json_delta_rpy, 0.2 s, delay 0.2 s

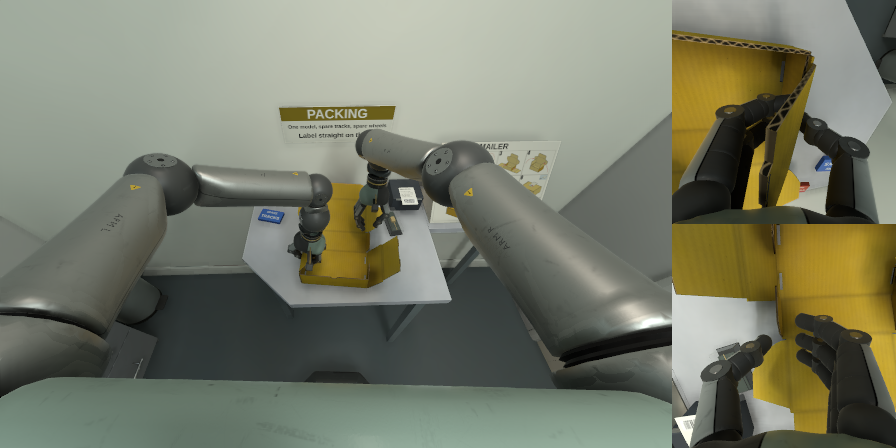R 626 -100 916, -26 5 -97, 3 100 5, 25, tips 0 -23 145, 23 21 146, 0 20 146, -23 21 146. L 521 107 867, 6 19 -98, 1 98 19, 0, tips 0 20 142, 23 3 138, 0 5 141, -23 -29 149. Base. Head 1 53. Camera 130 2 1563, 60 1 -80, 2 -100 0

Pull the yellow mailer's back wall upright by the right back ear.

{"right": {"position": {"x": -2.6, "y": -1.5, "z": -6.8}, "rotation": {"roll": 0.0, "pitch": 0.0, "yaw": -0.5}, "grip": 0.16, "thumb": {"thumb_x": 0.0, "thumb_y": 3.8, "thumb_z": 0.3}, "index": {"index_x": 0.0, "index_y": -3.4, "index_z": -0.1}, "middle": {"middle_x": 0.0, "middle_y": -3.4, "middle_z": -0.1}, "ring": {"ring_x": 0.0, "ring_y": -3.4, "ring_z": -0.1}}}
